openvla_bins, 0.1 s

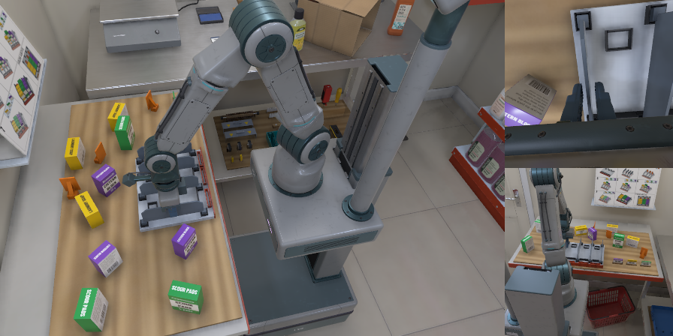R -217 112 1002, -4 64 76, -24 -75 62, 16. Base. Camera 918, 4 -64 -77

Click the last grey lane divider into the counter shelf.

128 127 126 128 128 128 37 128 128 128
